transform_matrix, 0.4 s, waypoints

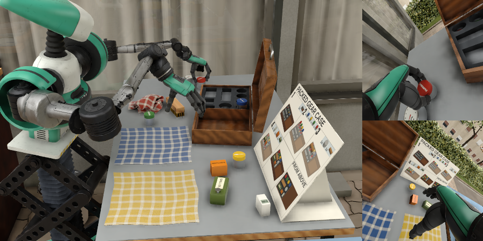R 483 7 1045, 0 0 -100, 100 0 0, 96, tips 15 -12 123, 21 106 124, 4 106 125, -13 107 122, -28 104 102. L 424 715 867, 7 3 -100, -88 -46 -8, 37, tips 15 -19 124, 24 -72 126, 6 -71 125, -9 -40 59, -21 -39 54. Base. Camera 756 -1311 1702, -19 87 -46, 98 20 -3
right matrix: 0.000 1.000 -0.001 0.483 1.000 0.000 0.000 0.007 0.000 -0.001 -1.000 1.045; gripper: 0.096; thumb: 0.015 -0.012 0.123; index: 0.021 0.106 0.124; middle: 0.004 0.106 0.125; ring: -0.013 0.107 0.122; little: -0.028 0.104 0.102
left matrix: 0.462 -0.884 0.070 0.424 -0.887 -0.460 0.034 0.715 0.002 -0.078 -0.997 0.867; gripper: 0.037; thumb: 0.015 -0.019 0.124; index: 0.024 -0.072 0.126; middle: 0.006 -0.071 0.125; ring: -0.009 -0.040 0.059; little: -0.021 -0.039 0.054
base: 0.000 0.000 0.000

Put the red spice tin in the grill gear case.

right matrix: 0.000 1.000 -0.001 0.483 1.000 0.000 0.000 0.006 0.000 -0.001 -1.000 1.045
left matrix: 0.452 -0.889 0.074 0.424 -0.892 -0.451 0.034 0.715 0.003 -0.081 -0.997 0.917; gripper: 0.023; thumb: 0.016 -0.036 0.121; index: 0.023 -0.065 0.124; middle: 0.006 -0.065 0.123; ring: -0.009 -0.041 0.057; little: -0.021 -0.041 0.052
base: 0.000 0.000 0.001
